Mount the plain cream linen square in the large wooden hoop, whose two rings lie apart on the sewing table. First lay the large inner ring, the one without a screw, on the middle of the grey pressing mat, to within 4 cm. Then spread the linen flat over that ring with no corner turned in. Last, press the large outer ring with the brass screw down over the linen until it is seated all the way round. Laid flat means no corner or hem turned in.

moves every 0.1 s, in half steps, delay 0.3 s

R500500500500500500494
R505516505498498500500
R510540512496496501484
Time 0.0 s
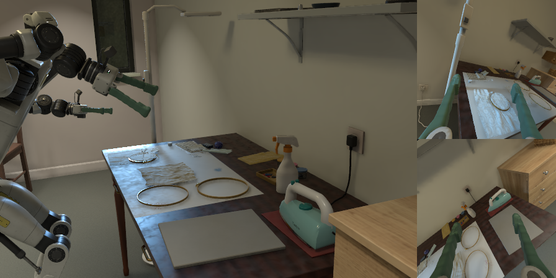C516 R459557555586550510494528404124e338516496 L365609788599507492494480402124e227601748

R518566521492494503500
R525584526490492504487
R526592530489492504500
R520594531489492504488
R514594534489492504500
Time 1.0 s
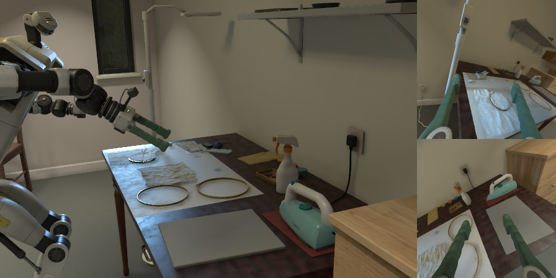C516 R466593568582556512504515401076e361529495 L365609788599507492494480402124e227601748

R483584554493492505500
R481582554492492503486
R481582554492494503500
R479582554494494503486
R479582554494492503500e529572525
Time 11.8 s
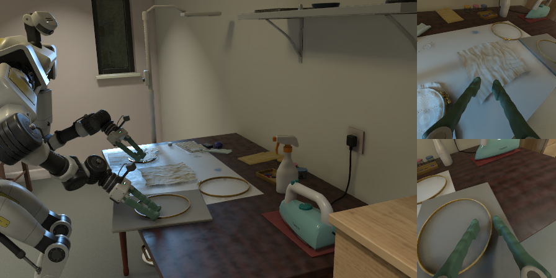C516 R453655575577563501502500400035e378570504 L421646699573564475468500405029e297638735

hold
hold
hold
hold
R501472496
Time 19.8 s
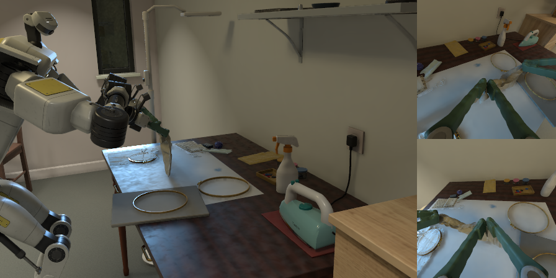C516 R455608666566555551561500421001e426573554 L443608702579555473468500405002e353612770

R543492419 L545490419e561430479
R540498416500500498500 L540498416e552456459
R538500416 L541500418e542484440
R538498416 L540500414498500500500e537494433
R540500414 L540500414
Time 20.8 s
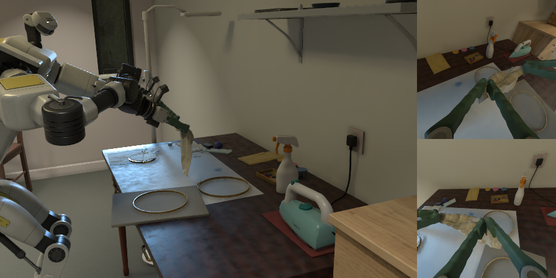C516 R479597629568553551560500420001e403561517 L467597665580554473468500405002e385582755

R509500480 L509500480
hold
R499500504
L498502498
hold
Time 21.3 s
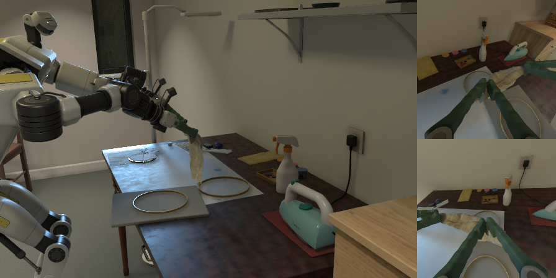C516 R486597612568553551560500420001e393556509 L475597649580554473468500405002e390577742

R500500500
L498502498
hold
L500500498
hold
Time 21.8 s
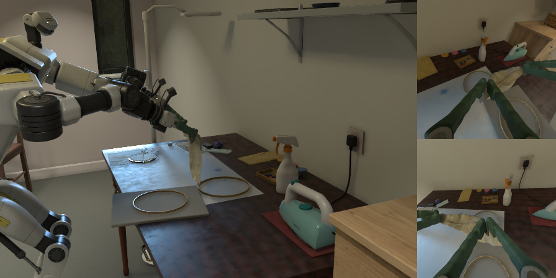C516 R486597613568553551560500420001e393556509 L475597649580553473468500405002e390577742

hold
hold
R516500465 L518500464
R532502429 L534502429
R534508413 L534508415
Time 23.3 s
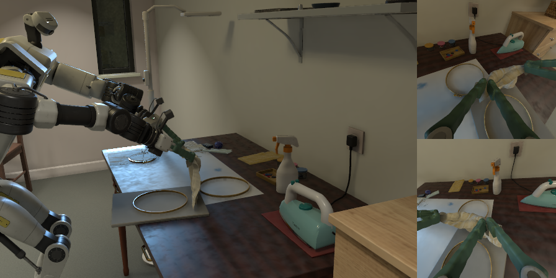C516 R482614592567556549559500419001e379549501 L471615628578556473468500405002e390579726

R438562480497500505500 L438562482501500506500
R438562482497500505500 L438562482
R438562482 L438562482503500504500
R438562482498500502500 L438562480503500506500
R440560482497500505500 L440560480
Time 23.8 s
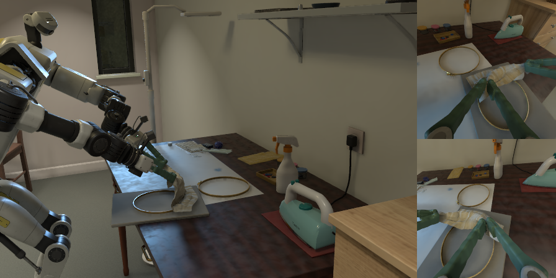C516 R465631587565560547559500419001e374545498 L454632623576560474468500405002e386587725

R447550485 L447548485501500504500
R453538488 L454536490
R459526489498500502500 L459526489
R463522488 L463522488500502502500
R470520491 L470520491
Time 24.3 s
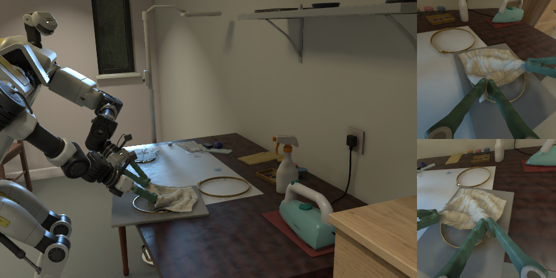C516 R449647582563563546559500419001e372546498 L438647618574563475468500405002e383593721

R479518496 L479520494500500502500
R485520496 L485518495
R489518496498500500511 L489518498502500502511
R493510493 L492510503
R496504490500500502520 L491504508500500500521
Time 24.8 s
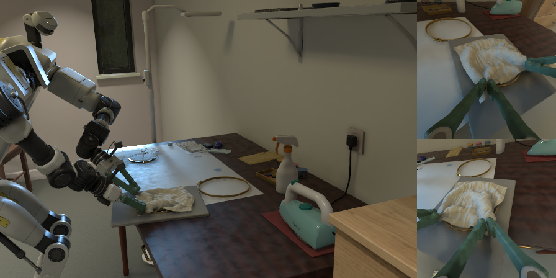C516 R440652580562564545559500419001e371547497 L429653616573564475467500405002e381595718

R498502486 L490504510
R498504486500500500510 L492506512500500502516
R497504484 L492508512
R495502485 L492504514
R496484490 L495486509
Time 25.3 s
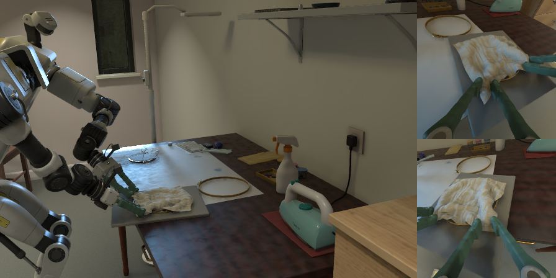C516 R438655578562564545559500419023e371547497 L426655616573564475468500405023e381596719

R499460496e483464493 L499464504
R502440500 L500442502
R500430502 L498436500
R498442500 L500442500
R500458500 L502458500
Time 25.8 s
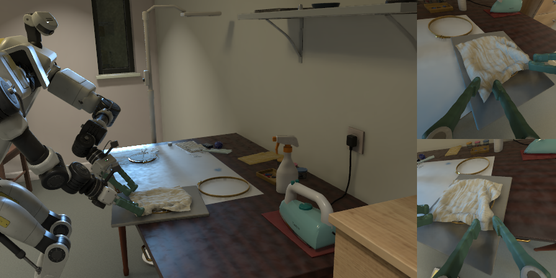C516 R437652575562564545559500419030e369542497 L424651618572565475468500405031e379598721

R502478500 L502478500
hold
L500498500
R500500500
R500504500500498500481
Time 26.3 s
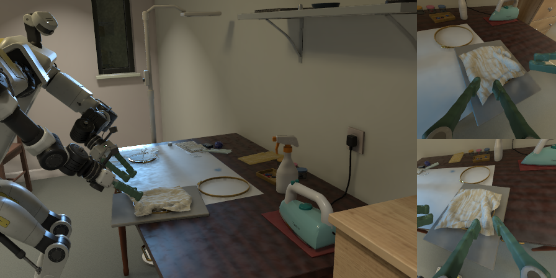C516 R437638575562564545559500419030e364531496 L424639618572565475467500405031e375603721

R502520500500496500500
R506540499500496500469
R506552499500496500500
R506554499500496500500
R502548500
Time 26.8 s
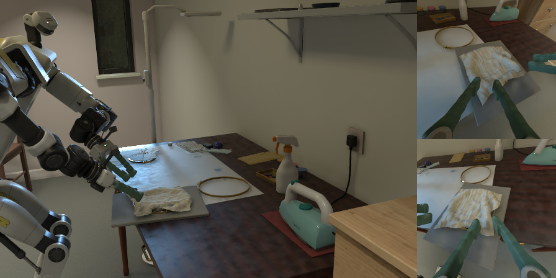C516 R438640575562564546560500420029e365532496 L424638618572565475468500405031e375603721

R500540498
R500530498
R498520498
R491510493
R483504485
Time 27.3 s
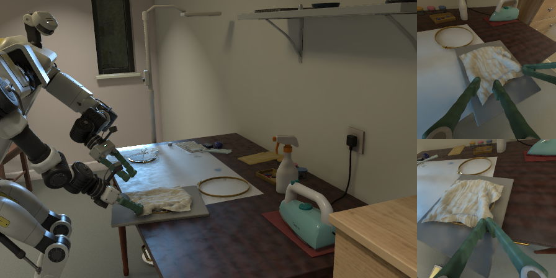C516 R439653575560564548562500422000e369543497 L424638618572565475468500405031e375603721

R476502480
R478498479
R486476488
R495450497
R500442500
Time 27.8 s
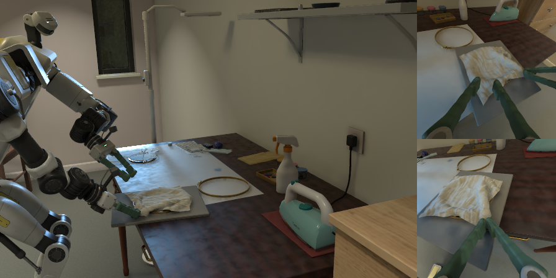C516 R436655572560564548562500421000e369543497 L424638618572565475468500405031e375603721

R500448500
R500470500
hold
hold
hold
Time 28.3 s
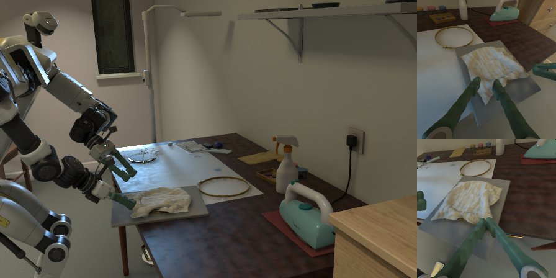C516 R434644570560564547562500421000e365532496 L424638619572565475468500405031e375603721

hold
R524502508500502500500 L497512496500500500490
R551504515500504500500 L495522495500500500479
R573506522500506500500 L495528495
R584508526500508500500 L495530495500500500481
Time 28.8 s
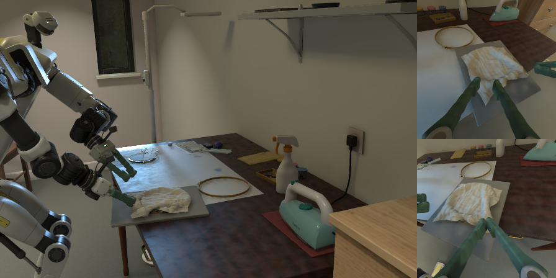C516 R434643570560564547562500421000e365531496 L424638618572565475468500405031e375603721

R590508527500508500500 L495532495
R592508527498508500500 L495532497e504494499
R592506527498508500500 L498532498e504494499
R588508527500508500500 L498532498e506492499
R575516523500506500500 L500526500e506492499
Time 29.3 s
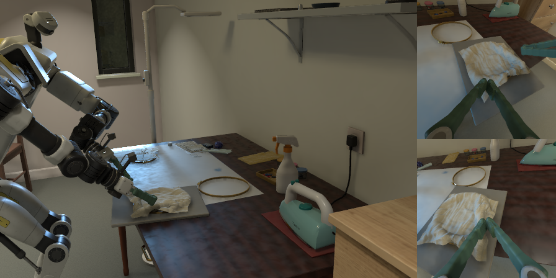C516 R453645576563564544557500418000e371543497 L423646617572564475468500405000e378600720

R560524518500506500500 L500520500e502496500
R534532510 L500514500
R511534502 L500512500
R498530500 L500510500
R500522500 L498510498
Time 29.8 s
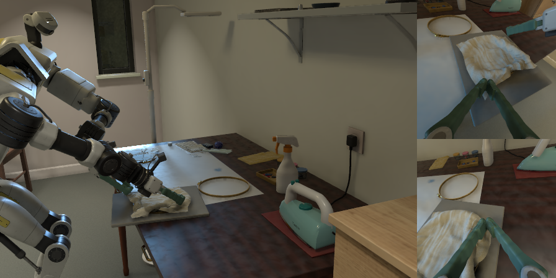C516 R474648583565564541553500415000e381559502 L423653617572564475468500405000e379598719

R512512500 L496506501
R526504498e516506509 L494506503
R532502497 L495506505
R530498497 L495500505
R518476499 L495478505
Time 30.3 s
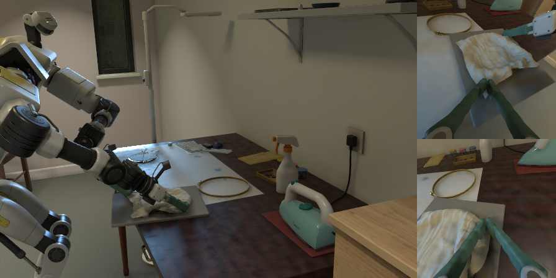C516 R477655583566564540552500415000e383564505 L423655617573564475468500405000e379597719

R508450501 L498454502
R500438500 L500442500
R498448500 L500450500
R500470500 L500470500
hold
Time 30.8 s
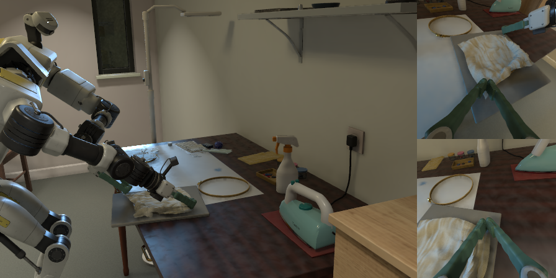C516 R484650583566564540552500414000e385562505 L422650617572565475468500405000e378599721

R502500500
hold
hold
hold
L502498502
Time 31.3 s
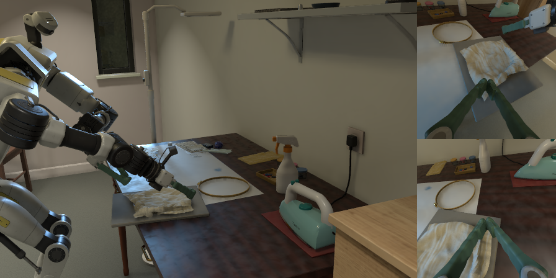C516 R483643583566564540552500414000e384559504 L421644618572565475468500405000e376602721

hold
hold
hold
R475502494500498500500 L526502508500498500500
R447504489500496500500 L554504517500496500500
R424506485500494500500 L575506523500496500500
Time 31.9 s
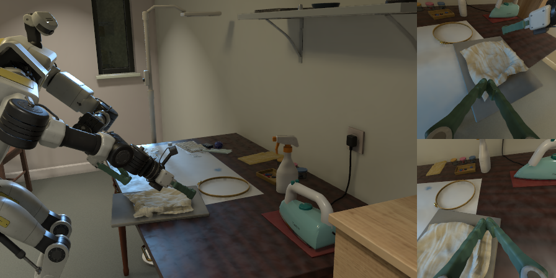C516 R483643583566564540552500414000e384559504 L422643618572565475468500405000e376602721

R409508481500492500500 L586508526500496500500
R405508480500492500500 L594506528500496500500
R405508480500492500500 L594508528500496500500
R405508480500492500500 L594508528500494500500
R407510480500492500500 L592508529500494498500
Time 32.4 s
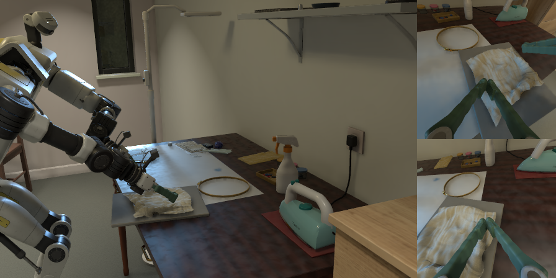C516 R466645579564564543556500417000e376551499 L439645623573565478471500404000e380597723

R418518484502494500500 L581514524500496498500
R433526487502494500500 L567522521500498500500e505490493
R462532492 L539530512500498500500
R487536496 L513536504
R500532500 L500532498
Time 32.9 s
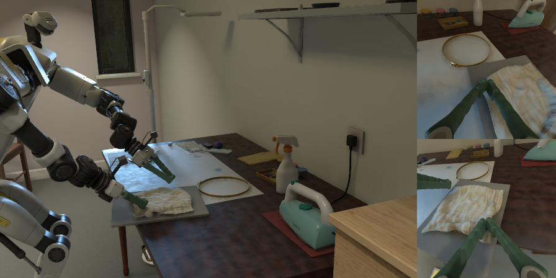C516 R441648574561564547561500421000e369539497 L463648630574564482476501403000e385589723

R498524500 L498524500
R489512494 L501512504
R480502489 L504504510
R475502484 L506504513
R477498486 L506500513
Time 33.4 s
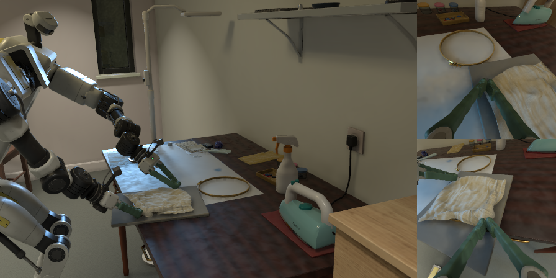C516 R438655573561564548562500421000e370544497 L467655631575564482476500403000e384590721

R486476490 L506478509500500500500
R495450497e479454496 L503452504
R500442502 L500440500
R500448502 L498448500
R500470500 L500470500
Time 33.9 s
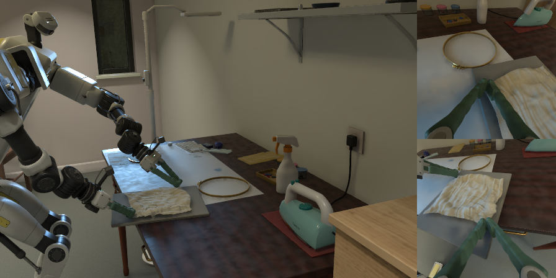C516 R433652570560564547562500421000e368540496 L468652634575564482476500403000e385589723

hold
hold
hold
R520500513500504500500 L477498520500494500500
R545502525500508500510 L452498541500488500500
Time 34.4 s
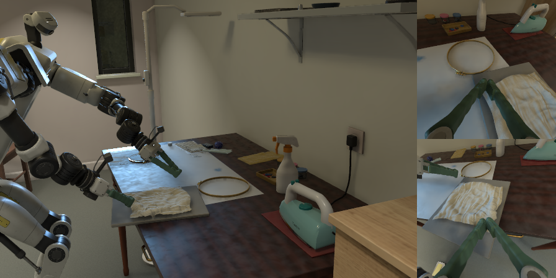C516 R433643570560564547562500421000e364531496 L468643634574564482476500403000e386588725

R567502537498510500507 L435498558500484500500
R581502545498512500509 L428496565500480500500
R587502548500514500500 L437496558500482500500
R587502548500514500507 L453498543500486500500
R587502548500514500500 L475500523
